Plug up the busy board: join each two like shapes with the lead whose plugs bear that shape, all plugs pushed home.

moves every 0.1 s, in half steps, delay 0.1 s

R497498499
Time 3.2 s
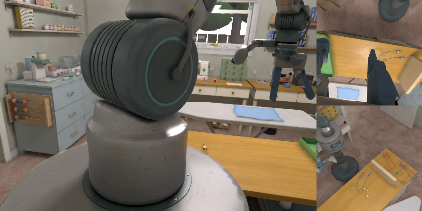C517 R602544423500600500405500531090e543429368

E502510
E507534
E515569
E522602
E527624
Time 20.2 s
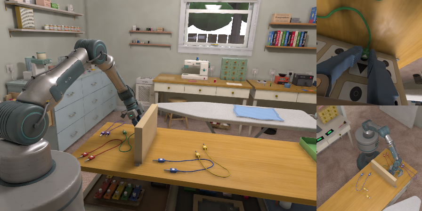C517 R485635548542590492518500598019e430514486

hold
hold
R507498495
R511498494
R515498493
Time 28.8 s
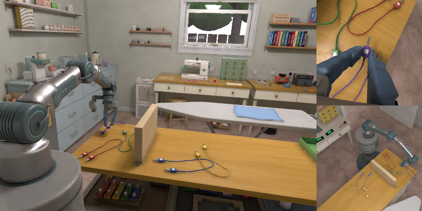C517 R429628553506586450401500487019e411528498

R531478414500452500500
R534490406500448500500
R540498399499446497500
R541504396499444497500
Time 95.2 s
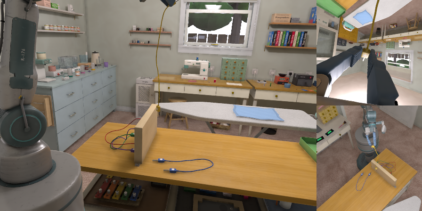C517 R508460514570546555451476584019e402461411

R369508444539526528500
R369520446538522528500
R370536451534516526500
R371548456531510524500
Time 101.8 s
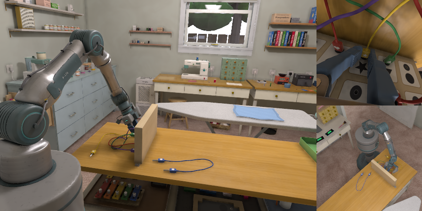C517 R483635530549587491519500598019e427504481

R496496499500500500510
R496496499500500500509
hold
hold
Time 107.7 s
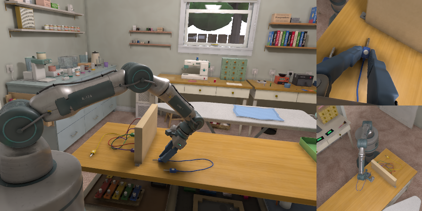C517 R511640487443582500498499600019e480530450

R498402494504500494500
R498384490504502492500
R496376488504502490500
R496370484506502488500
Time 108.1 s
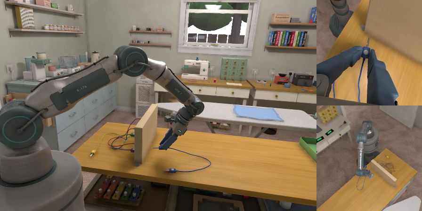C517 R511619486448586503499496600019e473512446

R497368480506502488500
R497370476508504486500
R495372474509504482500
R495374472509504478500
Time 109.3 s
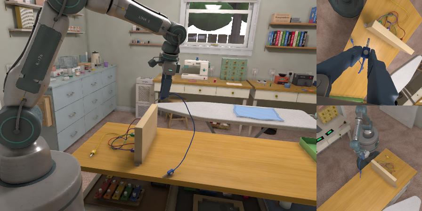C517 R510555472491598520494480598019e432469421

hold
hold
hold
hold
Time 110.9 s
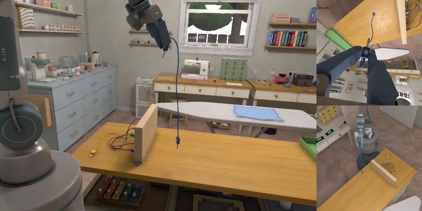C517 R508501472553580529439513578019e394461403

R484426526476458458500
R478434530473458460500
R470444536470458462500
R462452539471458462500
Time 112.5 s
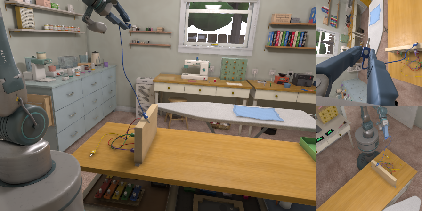C517 R461491519561554558477582448019e392462392

R444604551457466479500
R460616540456474482500
R474616530461482489500
R480604526466488495500
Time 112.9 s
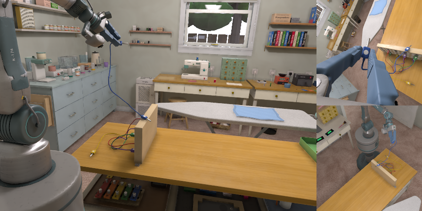C517 R452513529558563552500564423019e395461403

R481588526474494501500
R480574530479496502500
R479564531482498502500
R479558532484498501500
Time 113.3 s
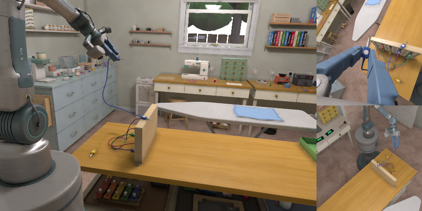C517 R448530535556571543502550414019e397461416

R480558536485498500500
R481562541485498500500
R481568549485498500500
R480576559484498500500
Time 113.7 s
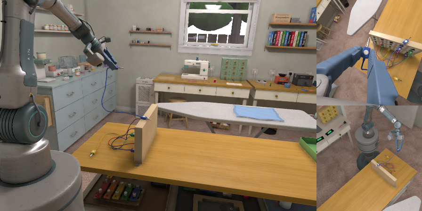C517 R445543544555576535503540408019e399465431

R483586568484498500500
R487596572481500498500
R498604572483502497500
R510610569483504497500
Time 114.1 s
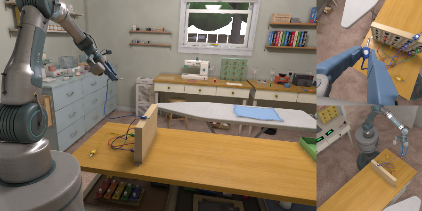C517 R443562559556579524503527404019e399474455

R531614556486508498500
R552616539486512498500
R573612517488514498500
R587606501488516500500
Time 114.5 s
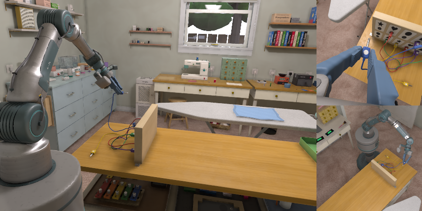C517 R452586568558581511495516401019e404491476

R585608488488516500500
R576612484488514500500
R562620484488512500500
R554622483488510502500
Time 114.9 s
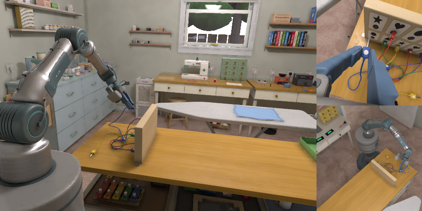C517 R468610566558581497485507401019e413507487

R543614483490508502500
R540596486492506502500
R530568488496504501500
R523546491498504500500
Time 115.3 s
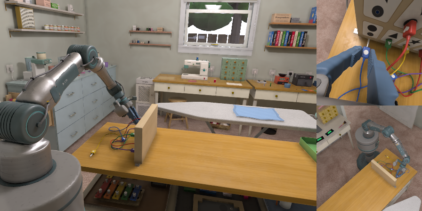C517 R476631563556582489480500402019e419522494

R513524493
R505510497
R502500498
hold
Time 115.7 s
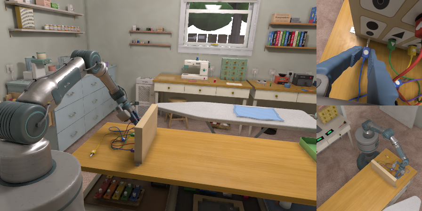C517 R479634563556582488479500402019e421525495

hold
R503498497
R509498496
R513498495
R513496495
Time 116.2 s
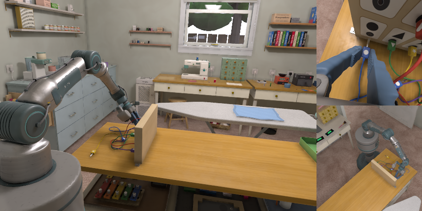C517 R480635562556582488479500402019e422526495

R513496495
R513496495
R517496494
R521496493
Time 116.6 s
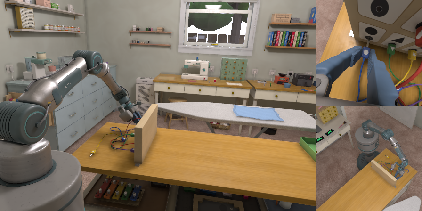C517 R483635562556582488479501402019e423526495

R527496490
R527496490
R527496490
R525498491
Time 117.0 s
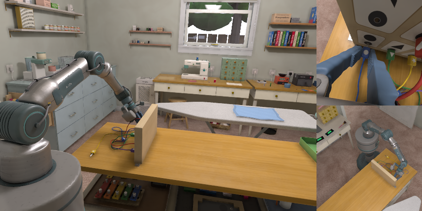C517 R487635561556582489480501402019e426526494

R525498491499502496500
R523498491
hold
R513498493499502496500
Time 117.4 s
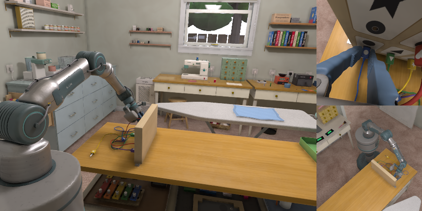C517 R489635561556582489480500402019e427527494

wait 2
R507498494500502498500
R501496496
R497496496
R495496497
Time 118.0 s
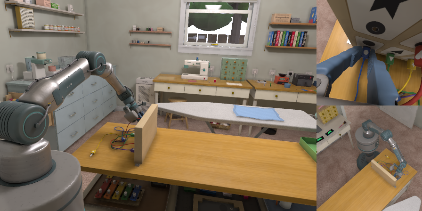C517 R489635561556582489480500402019e427526494

R495496497
R495496497
hold
hold
R495496497500500500510
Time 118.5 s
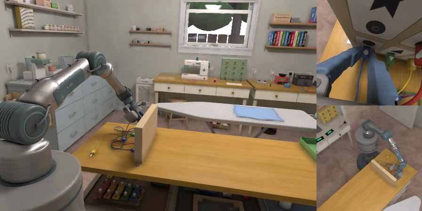C517 R489635561556582488479500402019e426527494

R495496497500500500509
hold
hold
R495496497
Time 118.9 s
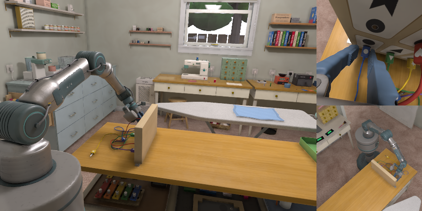C517 R489634561556582488479500402029e426526494

R493492495
R487482495
R479472498
R465456501501500504500
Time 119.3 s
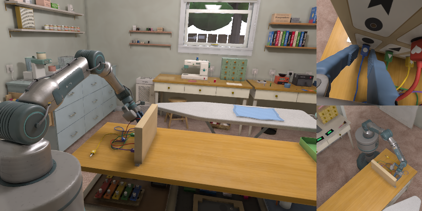C517 R486632561556582489479500402029e425524493

R453442500502500508500
R445424493503500512500
R441412484504500518500
R442404476505500523500
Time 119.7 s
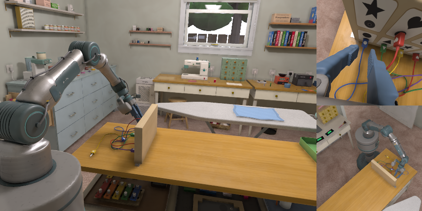C517 R476619560550586490480500402029e420511488

R444402469506500527500
R450408466504502528500
R458418466503502526500
R467436472503500522500
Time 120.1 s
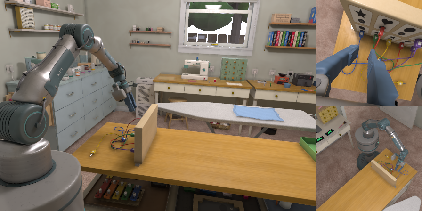C517 R466601554534594493479501402029e418496477

R475452479504500518500
R485470485501500514500
R492482491
R497492495501500504500
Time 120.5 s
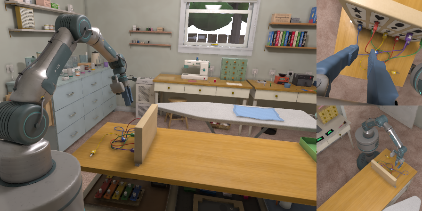C517 R463594551525597495479500402029e419491472

hold
R497496496
hold
hold
R497504495500510500500
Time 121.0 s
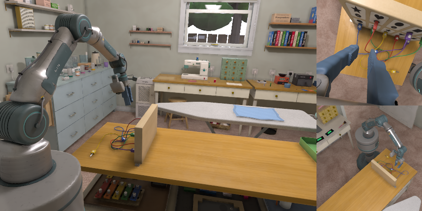C517 R462594551524597495480500402029e418490472

R496512491500520500500
R491528486500532498500
R488540480499540496500
R483556474497548497500
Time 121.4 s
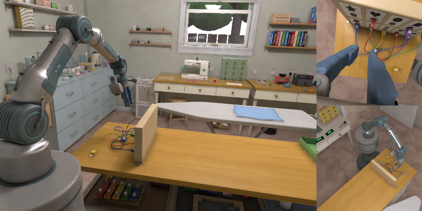C517 R461598550524597491464500407029e419493474

R481566471497554497500
R478572468498556496500
R479574468498556497500
R479572468499556498500
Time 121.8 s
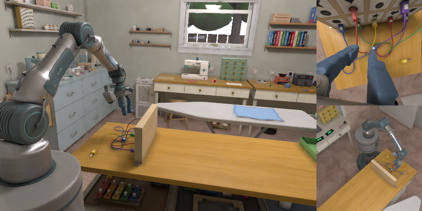C517 R458612544521596481432500426029e419499480

R479570470499556499500
R480560474498552499500
R484548477497544498500
R490530485498532499500
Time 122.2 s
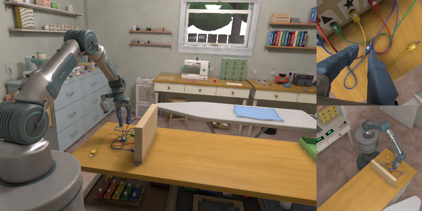C517 R454626539514595472410500456029e422506485

R493516490498522499500
R496506494499512502500
R497502497499506502500
hold
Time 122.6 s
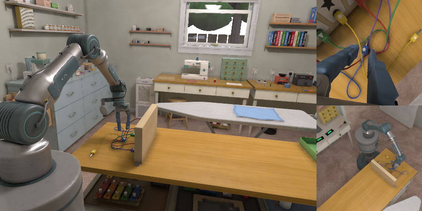C517 R453630537509595469405500470029e423509486

R499498497
hold
hold
R499514497503500499500
R497532497
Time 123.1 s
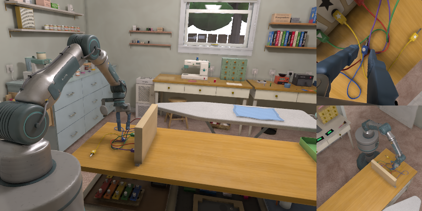C517 R453631537509595470405500470029e423509486

R497548495
R499550497502500501500
R499544497
R499534497
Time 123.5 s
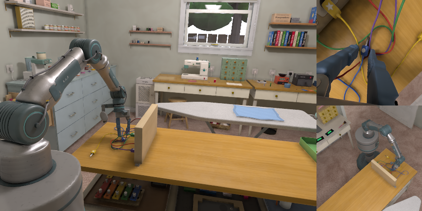C517 R453641537509595470405500470029e424514489

R502520501
R504510501
R504500499
R503498499
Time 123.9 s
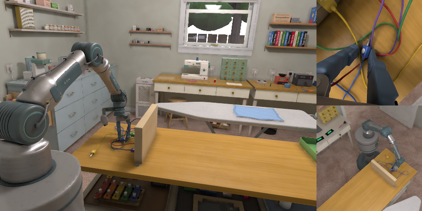C517 R453644537509595471405500470028e424517490

hold
R501500498500500500472
hold
hold
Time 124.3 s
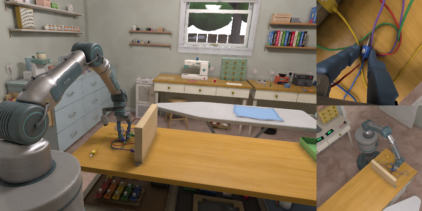C517 R453644537509595471405500470014e425517490

hold
hold
hold
R497480501
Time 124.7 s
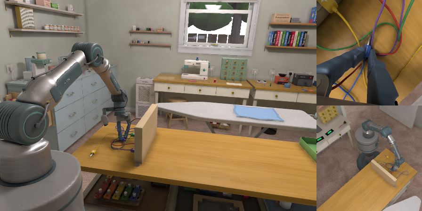C517 R453644537509595471405500470012e425517490

R496456505
R494426511501496498500
R494404513500494500500
R493386515500488500500
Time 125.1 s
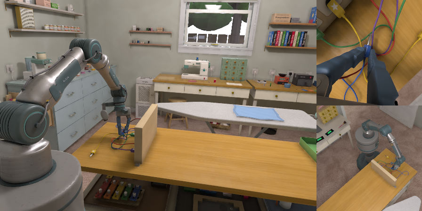C517 R453631540510595471405500468012e423510487

R496378513500482500500
R498378506500468500500
R501390498498458499500
R505424485498448499500
